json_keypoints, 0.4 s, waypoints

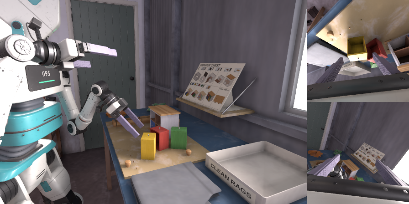R 400 -62 460, 45 89 -7, 86 -42 28, 128. L 517 60 142, 67 -4 -74, 5 100 0, 106. Base. Camera 632 -706 448, -6 97 -22, 100 6 0
{"right": {"points": [345.1, -168.7, 468.9, 335.6, -31.1, 439.7, 463.5, -93.1, 481.2]}, "left": {"points": [436.5, 64.4, 231.1, 519.8, 122.8, 141.6, 513.3, -2.7, 141.8]}, "base": [0.0, 0.0, 0.000]}

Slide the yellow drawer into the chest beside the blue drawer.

{"right": {"points": [345.2, -168.6, 468.7, 335.7, -31.0, 439.6, 463.6, -93.0, 481.0]}, "left": {"points": [471.4, 61.0, 193.1, 554.9, 119.4, 103.9, 548.1, -6.1, 103.9]}, "base": [0.0, -0.1, 0.000]}
